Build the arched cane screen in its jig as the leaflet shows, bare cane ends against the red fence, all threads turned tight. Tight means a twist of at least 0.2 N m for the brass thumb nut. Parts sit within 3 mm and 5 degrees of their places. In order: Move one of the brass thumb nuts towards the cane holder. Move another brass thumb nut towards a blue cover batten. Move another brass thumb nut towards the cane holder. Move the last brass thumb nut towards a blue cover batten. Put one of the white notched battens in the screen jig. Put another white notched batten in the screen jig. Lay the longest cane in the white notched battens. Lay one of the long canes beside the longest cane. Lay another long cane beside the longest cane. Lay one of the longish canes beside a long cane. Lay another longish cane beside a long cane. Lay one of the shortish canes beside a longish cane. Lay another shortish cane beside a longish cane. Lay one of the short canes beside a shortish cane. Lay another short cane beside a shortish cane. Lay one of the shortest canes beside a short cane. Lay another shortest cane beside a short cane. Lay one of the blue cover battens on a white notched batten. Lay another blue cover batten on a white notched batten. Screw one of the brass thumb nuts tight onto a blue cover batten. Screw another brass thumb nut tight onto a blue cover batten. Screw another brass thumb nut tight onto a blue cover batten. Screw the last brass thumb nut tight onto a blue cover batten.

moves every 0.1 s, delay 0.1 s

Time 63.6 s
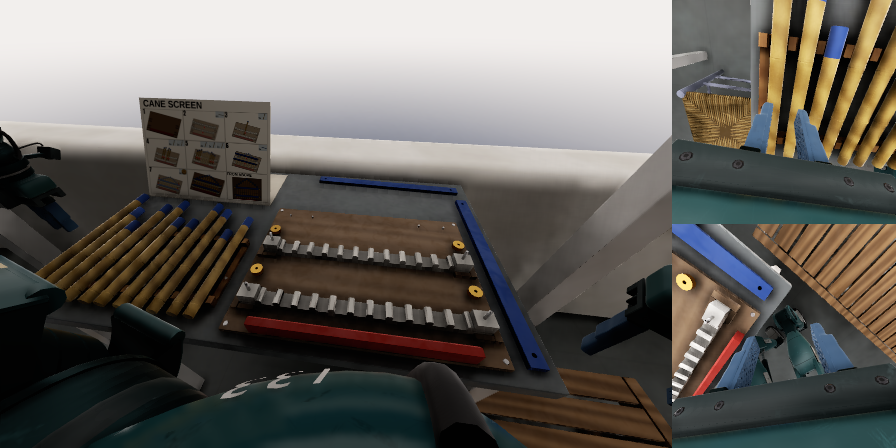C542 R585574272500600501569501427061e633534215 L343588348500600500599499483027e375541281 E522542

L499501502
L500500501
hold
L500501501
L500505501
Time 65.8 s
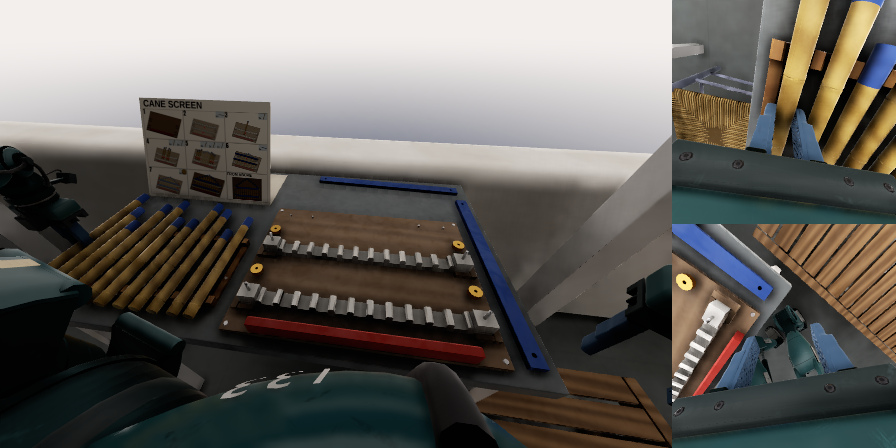C542 R585574272500600501569501427061e633534215 L341604349500600500599500487020e376541283 E522542

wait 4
L499493501
L500485501
L502472500
L506462499
L524461497
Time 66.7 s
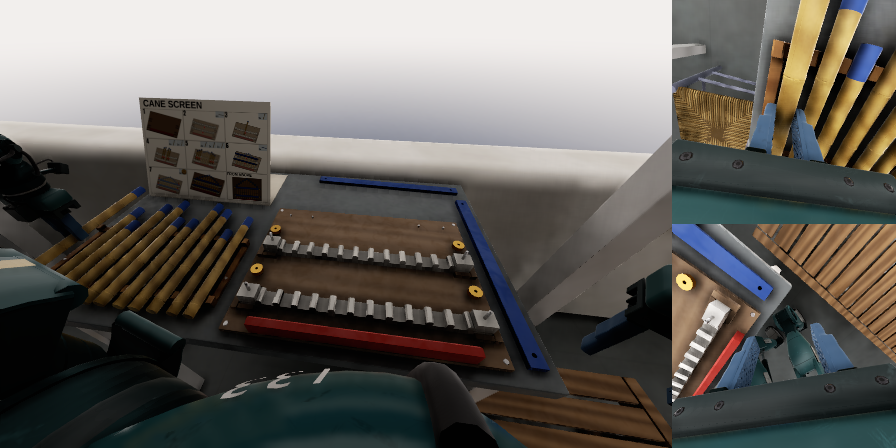C542 R585574272500600501569501427061e633534215 L342593349500600500599500487020e375540281 E522542

L544468496e495505481
L557481493500500500500e495508479
L563493493e496506482
L567500492e498505488
L568502492
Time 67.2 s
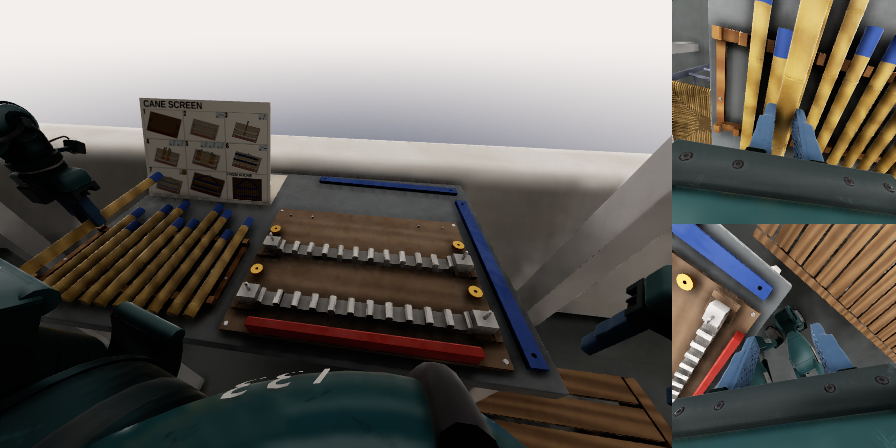C542 R585575272500600501569501427061e633535215 L371584346499600501599501487020e373543272 E522542

L568501493
L567501492
L568501492
L568501492
L568501493
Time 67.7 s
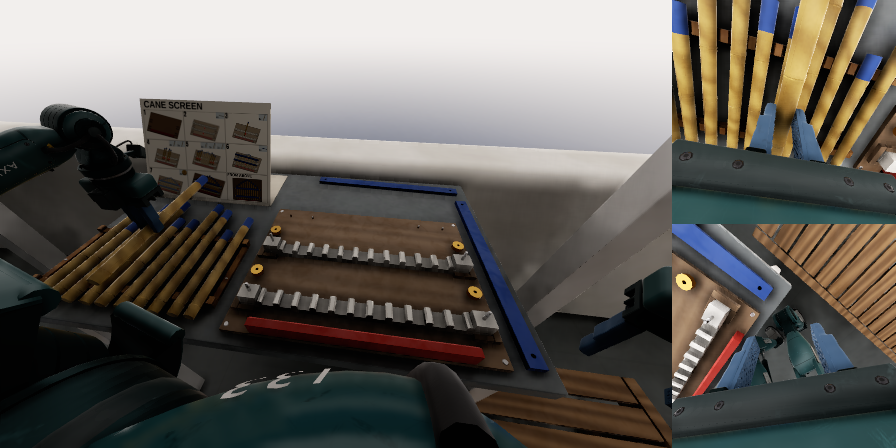C542 R585575272500600501569501427061e633535215 L405584342499600501599501487020e373542275 E522542

L568501493
L568501492
L568501492
L567501492
L567501492
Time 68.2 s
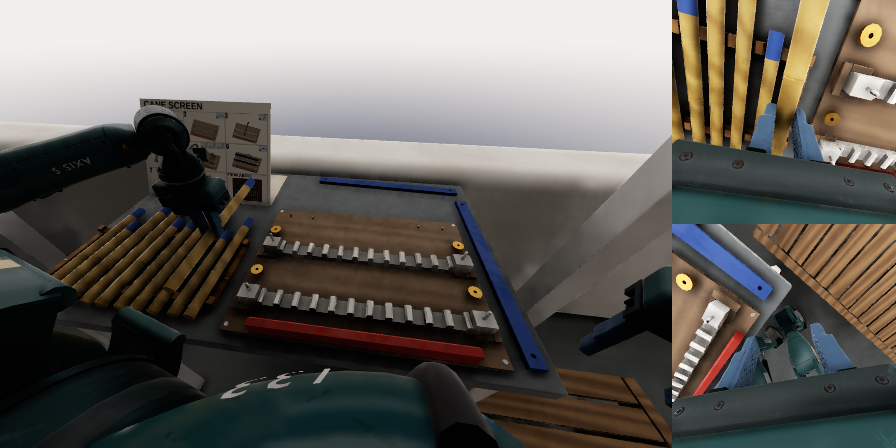C542 R585575272500600501569501427061e633535215 L441585339499600501599501487020e381538294 E522542

L566500492e531489546
L566500493e538486547
L566500493e545486546
L567500492e549488543
L566500493
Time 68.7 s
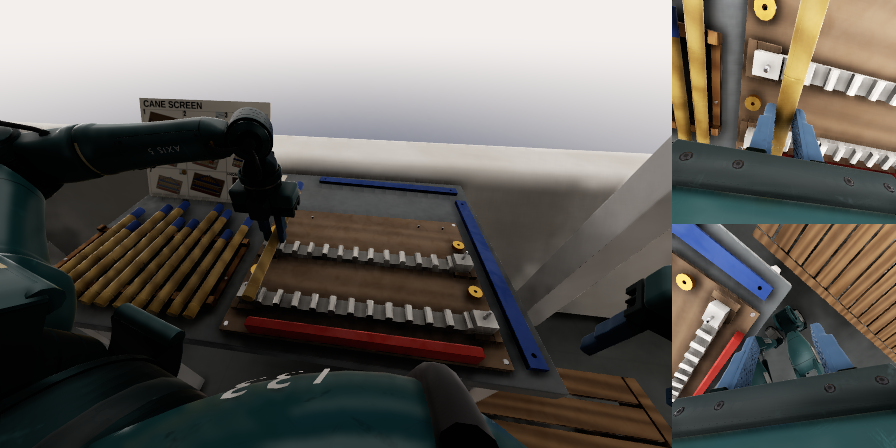C542 R585574272500600501569501427061e633534215 L476584334499600500599501487020e402531319 E522542

L566500493
L566501493
L564503493
L554510494
L542517496
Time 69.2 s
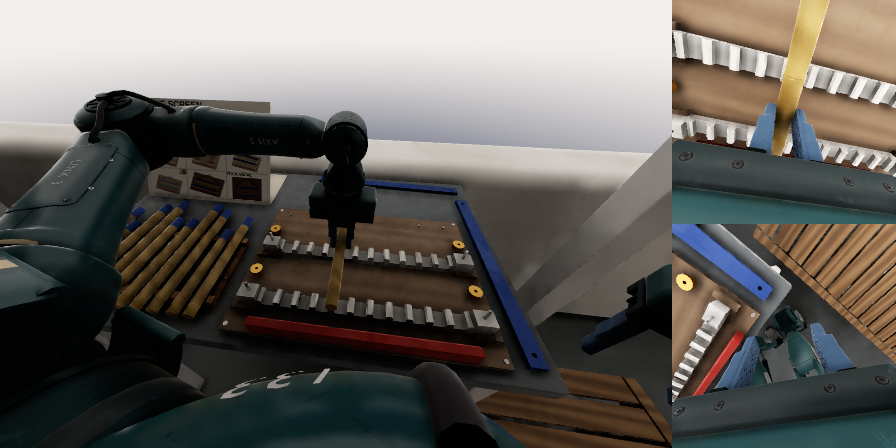C542 R585574272500600501569501427061e632534215 L509586331499600500599501487020e434529332 E522542

L524519498e523507505
L510516500e508505502
L502510501500499499500e501501500
Le499502500
hold
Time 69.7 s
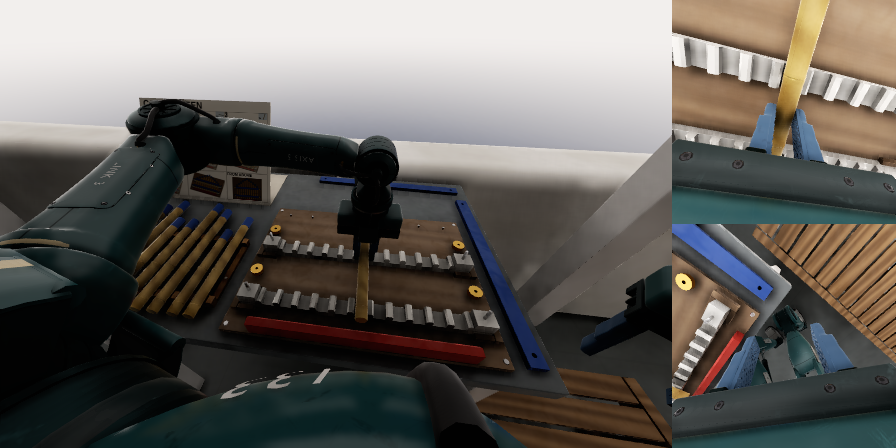C542 R585574272500600501569501427061e633534215 L515592330500600500599500488020e440531334 E522542

hold
hold
hold
L500505499500501500500
L500511499
L500515499
